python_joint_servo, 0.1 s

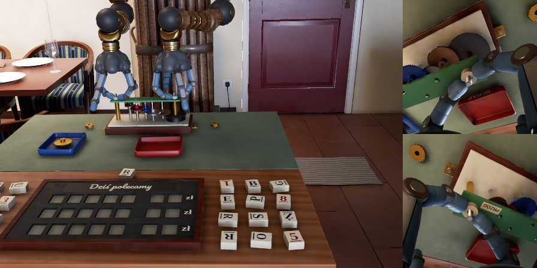R joints 24 -8 -27 106 -4 -99 -64, 483 -198 874, 0 0 -100, 40 92 0, 16, tips 0 -17 162, 139 0 163, 0 18 161, -140 0 163. L joints -22 2 -7 97 0 -99 -45, 497 16 874, -1 1 -100, -28 96 1, 16, tips 0 17 162, 139 0 164, 0 -18 161, -139 0 163. Torso joints 600. Base. Camera 2003 87 1337, -93 1 -37, 3 100 -3
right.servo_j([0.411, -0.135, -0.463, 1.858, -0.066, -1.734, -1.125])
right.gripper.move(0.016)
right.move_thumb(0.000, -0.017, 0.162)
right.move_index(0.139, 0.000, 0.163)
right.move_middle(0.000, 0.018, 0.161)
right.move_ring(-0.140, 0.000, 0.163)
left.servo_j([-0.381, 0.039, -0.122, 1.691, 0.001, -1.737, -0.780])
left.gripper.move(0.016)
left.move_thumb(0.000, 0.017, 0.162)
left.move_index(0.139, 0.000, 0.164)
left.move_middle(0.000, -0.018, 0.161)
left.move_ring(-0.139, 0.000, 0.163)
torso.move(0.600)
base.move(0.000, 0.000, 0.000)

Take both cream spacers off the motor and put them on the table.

right.servo_j([0.408, -0.133, -0.463, 1.884, -0.065, -1.760, -1.124])
right.gripper.move(0.001)
right.move_thumb(0.000, -0.013, 0.160)
right.move_index(0.132, 0.000, 0.169)
right.move_middle(0.000, 0.011, 0.158)
right.move_ring(-0.132, 0.000, 0.169)
left.servo_j([-0.380, 0.041, -0.122, 1.716, 0.001, -1.762, -0.780])
left.gripper.move(0.001)
left.move_thumb(0.000, 0.013, 0.159)
left.move_index(0.131, 0.000, 0.170)
left.move_middle(0.000, -0.011, 0.157)
left.move_ring(-0.131, 0.000, 0.168)
